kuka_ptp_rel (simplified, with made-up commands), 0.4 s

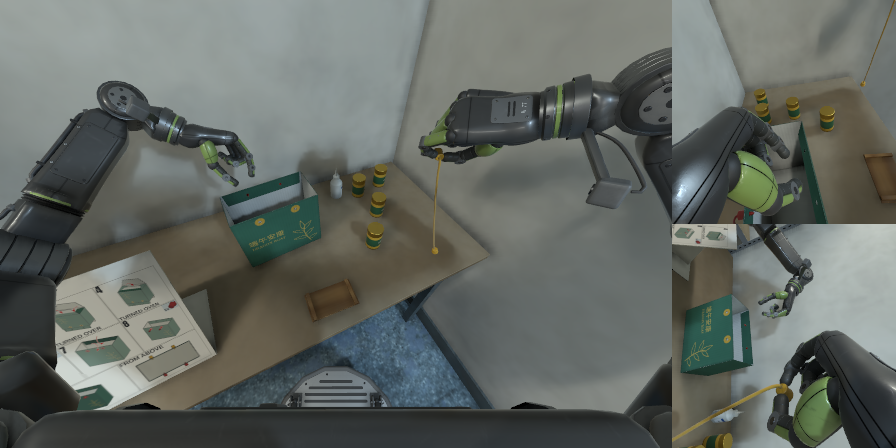R joints 62 62 -28 122 102 -65 -40, 433 -167 1195, 55 24 -80, 1 96 29, 4, tips 18 31 107, 19 56 108, 7 45 62, -10 43 56, -22 42 51. L joints 68 48 -46 76 111 -84 -17, 518 217 1086, -30 -38 -88, -64 76 -11, 14, tips 15 -26 124, 16 -67 125, 6 -44 74, -10 -40 66, -22 -39 60. Torso joints 448. Base. Head 0 50. Camera 100 0 1413, 64 0 -77, 0 -100 0

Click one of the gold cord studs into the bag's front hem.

R: PTP_REL {A1 0.66, A2 -15.85, A3 -3.72, A4 -12.86, A5 5.52, A6 -1.74, A7 -14.31}
R: GRIP(1.9)
R: SET_thumb({thumb_x -0.1, thumb_y -1.0, thumb_z 0.5})
R: SET_index({index_x -0.5, index_y 1.2, index_z 1.1})
R: SET_middle({middle_x 0.0, middle_y 0.0, middle_z 2.2})
R: SET_ring({ring_x 0.1, ring_y -1.4, ring_z 2.4})
R: SET_little({little_x 0.7, little_y -0.4, little_z 1.0})
L: PTP_REL {A1 1.16, A2 -4.77, A3 -1.79, A4 -9.14, A5 1.60, A6 -7.33, A7 -5.12}
L: GRIP(14.2)
